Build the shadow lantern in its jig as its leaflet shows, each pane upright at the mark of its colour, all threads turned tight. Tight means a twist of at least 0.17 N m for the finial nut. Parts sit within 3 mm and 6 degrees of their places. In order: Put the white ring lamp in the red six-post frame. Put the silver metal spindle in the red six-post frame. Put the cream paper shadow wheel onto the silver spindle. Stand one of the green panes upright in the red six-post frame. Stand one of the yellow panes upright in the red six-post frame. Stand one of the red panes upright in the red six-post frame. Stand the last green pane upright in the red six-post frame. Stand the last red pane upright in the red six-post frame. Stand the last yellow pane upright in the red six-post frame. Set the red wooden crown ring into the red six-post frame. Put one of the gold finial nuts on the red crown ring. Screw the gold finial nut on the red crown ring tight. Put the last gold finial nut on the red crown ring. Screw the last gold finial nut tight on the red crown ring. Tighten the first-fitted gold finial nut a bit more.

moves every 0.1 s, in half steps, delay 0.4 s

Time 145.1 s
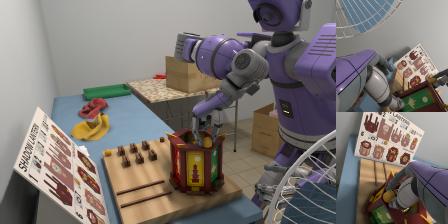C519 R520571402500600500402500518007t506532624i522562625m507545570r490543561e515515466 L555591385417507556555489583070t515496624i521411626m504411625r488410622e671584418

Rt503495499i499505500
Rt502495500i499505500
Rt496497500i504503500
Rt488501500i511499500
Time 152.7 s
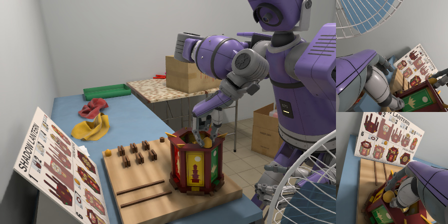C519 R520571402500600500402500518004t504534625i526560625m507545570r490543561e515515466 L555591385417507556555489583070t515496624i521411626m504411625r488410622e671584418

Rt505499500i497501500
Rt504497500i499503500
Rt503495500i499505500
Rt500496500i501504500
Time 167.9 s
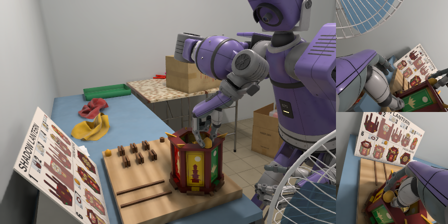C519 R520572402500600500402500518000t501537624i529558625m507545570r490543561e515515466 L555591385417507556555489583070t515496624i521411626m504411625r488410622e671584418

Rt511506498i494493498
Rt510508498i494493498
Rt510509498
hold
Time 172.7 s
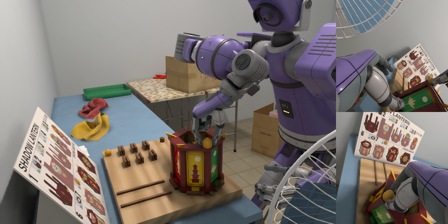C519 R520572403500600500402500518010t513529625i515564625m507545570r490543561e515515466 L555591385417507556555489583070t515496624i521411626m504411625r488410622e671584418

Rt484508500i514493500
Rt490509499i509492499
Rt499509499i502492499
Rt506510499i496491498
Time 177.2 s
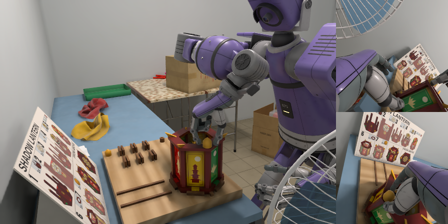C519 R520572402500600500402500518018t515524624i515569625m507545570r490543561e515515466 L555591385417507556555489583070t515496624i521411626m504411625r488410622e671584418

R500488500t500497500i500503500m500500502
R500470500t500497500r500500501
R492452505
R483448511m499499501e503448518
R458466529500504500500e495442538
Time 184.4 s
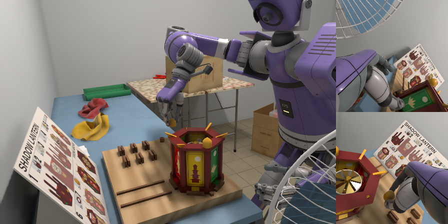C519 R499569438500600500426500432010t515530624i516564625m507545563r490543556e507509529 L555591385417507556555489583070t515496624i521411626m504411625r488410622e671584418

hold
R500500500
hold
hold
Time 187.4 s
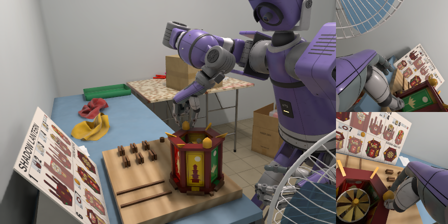C519 R508571434500600500402500518010t516529625i516563625m507545563r490543556e506506497 L555591385417507556555489583070t515496624i521411626m504411625r488410622e671583418

R500500500t488503500i512498500r500500502
Rt486506500i513494500m500500502r500500502
Rt491508500i508493500
Rt498508499i501492499r500500501
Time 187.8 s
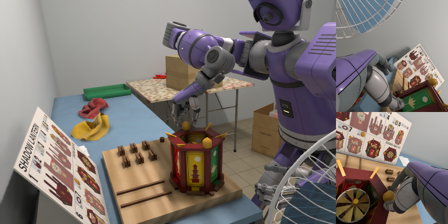C519 R508571434499600500402499518016t513525625i519568625m507545566r490542558e505506497 L555591385417507556555489583070t515496624i521411626m504411625r488410622e671583418

Rt506510499i496490498m500500501r500500501
Rt508510499i494490497
Rt509506500i495493498m500500501
Rt509505500r500500501
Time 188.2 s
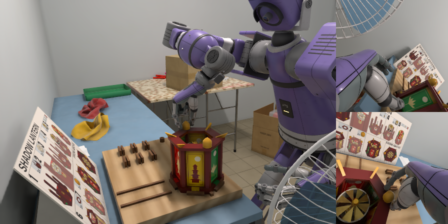C519 R508571434500600500402500518006t500532625i531561625m507545568r490542560e505506497 L555591385417507556555489583070t515496624i521411626m504411625r488410622e671583418

Rt510505500i495494498
Rt511505499i494494497m500500501
Rt511506498i493494497
Rt512507498i493493497
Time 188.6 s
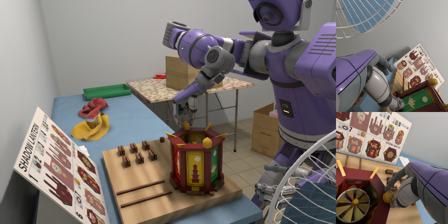C519 R508571434499600500402499518001t502535625i528558625m507545569r490542561e505506497 L555591385417507556555489583070t515496624i521411626m504411625r488410622e671583418

Rt512508497i494492497
Rt511510497i496491497
Rt509511497
Rt504500500i498502500
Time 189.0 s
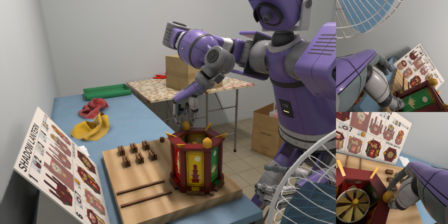C519 R508571434500600500402500518008t508530625i521562625m507545570r490542561e506506497 L555591385417507556555489583070t515496624i521411626m504411625r488410622e671583418

Rt503497500i499505500
Rt502496500i499505500
Rt497498500i504503500
Rt489501500i510499500
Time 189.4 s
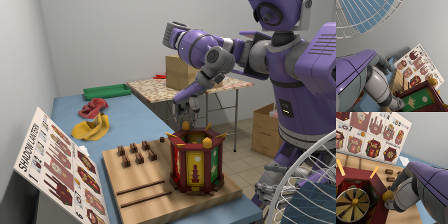C519 R508571434500600500402500518010t514529625i516563625m507545570r490542561e505506497 L555591385417507556555489583070t515496624i521411626m504411625r488410622e671583418

Rt485505500i514495500
Rt487508500i512493500
Rt495508499i505492499
Rt503510499i498491498
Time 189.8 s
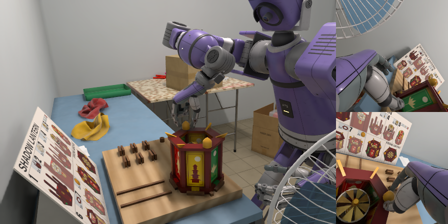C519 R508571434499600500402499518016t514525625i518568625m507545570r490542561e506506497 L555591385417507556555489583070t515496624i521411626m504411625r488410622e671583418

Rt508510499i494490498
Rt509506500
Ri495493498
Rt509505499i495494497
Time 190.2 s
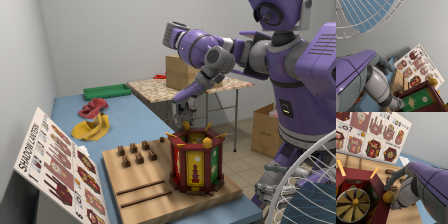C519 R508571434500600500402500518004t500533625i531559625m507545570r490542561e506506497 L555591385417507556555489583070t515496624i521411626m504411625r488410622e671583418

Rt510505499i495494497
Rt511506498i494494497
Rt511507498i493493497
Rt511508497i493493497
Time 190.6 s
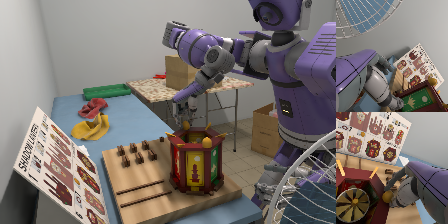C519 R508571434499600500402499518002t503534625i528559626m507545570r490542561e506506497 L555591385417507556555489583070t515496624i521411626m504411625r488410622e671583418

Rt510509497i495492497
Rt509511497i497491497
Rt505500500i498501500
Rt503498500i498503500
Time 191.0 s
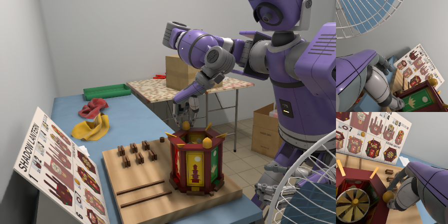C519 R508571434499600500402499518008t509530625i521562625m507545570r490542561e506506497 L555591385417507556555489583070t515496624i521411626m504411625r488410622e671583418

Rt502496500i499505500
Rt499497500i502504500
Rt492500500i508501500
Rt486504500i513497500
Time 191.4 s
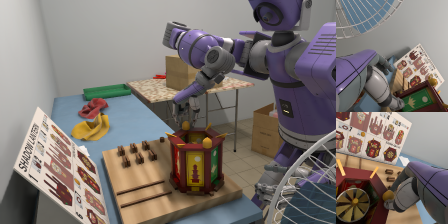C519 R508571434499600500402499518013t516527625i515565625m507545570r490542561e505506497 L555591385417507556555489583070t515496624i521411626m504411625r488410622e671583418

Rt485507500i513493500
Rt491508500i508492500
Rt500509499i501492499
Rt507511499i495490498
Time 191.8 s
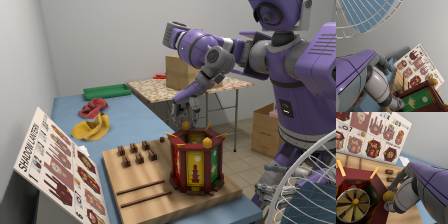C519 R508571434499600500402499518016t511525625i521567625m507545570r490542561e506506497 L555591385417507556555489583070t515496624i521411626m504411625r488410622e671583418

Rt509510499i494490498
Rt509505500i495493498
Ri495493497
Rt510505499i495494497
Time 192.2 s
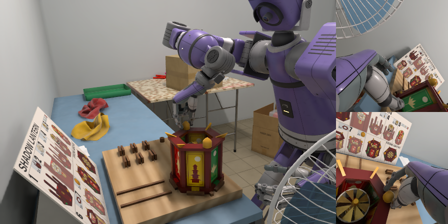C519 R508571434500600500402500518002t501535625i530558625m507545570r490542561e506506497 L555591385417507556555489583070t515496624i521411626m504411625r488410622e671583418

Rt510506498i494494497
Rt511506498i493494497
Rt511507498i493493497
Rt511509497i494492497
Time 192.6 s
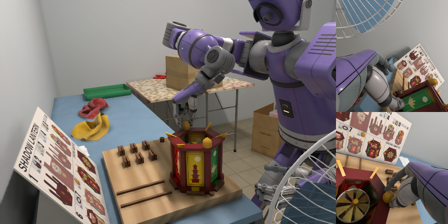C519 R508571434499600500402499518003t503534625i527559626m507545570r490542561e506506497 L555591385417507556555489583070t515496624i521411626m504411625r488410622e671583418

Rt510510497i496491497
hold
Rt503499500i498502500
Rt502497499i499505500
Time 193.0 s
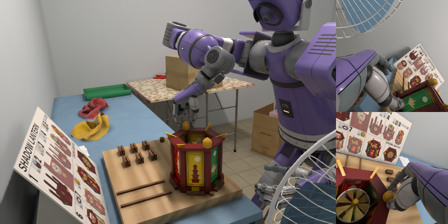C519 R508571434499600500402499518009t510529625i520562625m507545570r490542561e505506497 L555591385417507556555489583070t515496624i521411626m504411625r488410622e671583418

Rt501497500i500505500
Rt495498500i505503500
Rt488502500i511499500
Rt484506500i514494500
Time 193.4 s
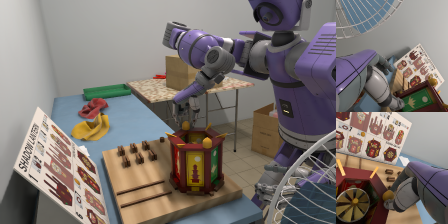C519 R508571434499600500402499518012t515527625i515564625m507545570r490542561e505506497 L555591385417507556555489583070t515496624i521411626m504411625r488410622e671583418

Rt489508500i511492500
Rt497508499i504492499
Rt504510499i497491498
Rt508510499i494490498
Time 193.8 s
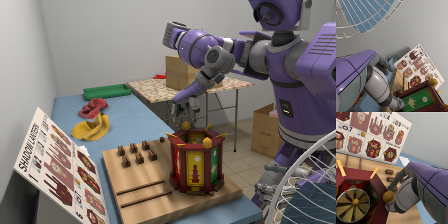C519 R508571434499600500402499518015t508526625i523567625m507545570r490542561e506506497 L555591385417507556555489583070t515496624i521411626m504411625r488410622e671583418

Rt509506500i495493498
hold
Rt509505499i495494497
Rt510506498i494494497
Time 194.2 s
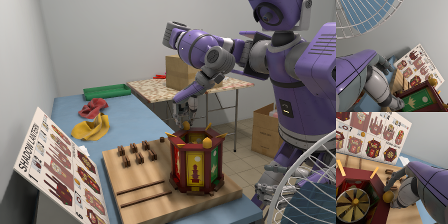C519 R508571434499600500402499518001t502535625i529558625m507545570r490542561e506506497 L555591385417507556555489583070t515496624i521411626m504411625r488410622e671583418

Rt511506498i493494497
Rt511507498i493493497
Rt511508498i494492497
Rt510510497i495492497
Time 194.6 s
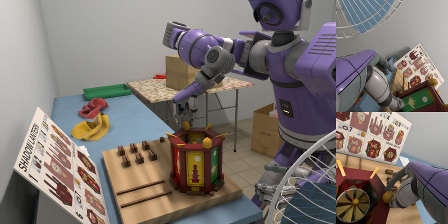C519 R508571434499600500402499518004t504533625i527559625m507545570r490542561e506506497 L555591385417507556555489583070t515496624i521411626m504411625r488410622e671583418

Rt509511497
Rt505500499i498501500
Rt503497499i499504500
Rt502496500i499505500
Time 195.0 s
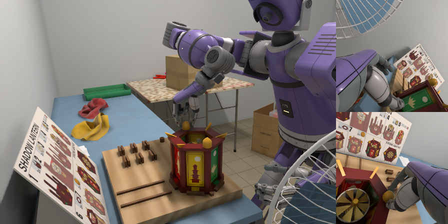C519 R508571434500600500402500518010t511529625i518562625m507545570r490542561e506506497 L555591385417507556555489583070t515496624i521411626m504411625r488410622e671583418

Rt497498500i502504500
Rt491500500i509500500
Rt486505500i514496500
Rt486508500i513493500
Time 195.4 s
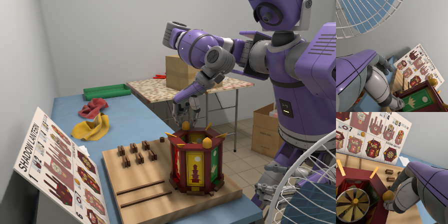C519 R508571434499600500402499518014t516526624i515565625m507545570r490542561e506506497 L555591385417507556555489583070t515496624i521411626m504411625r488410622e671583418

Rt493508500i507492500
Rt501509500i499491499
Rt507510500i494490498
Rt508509499i494491497
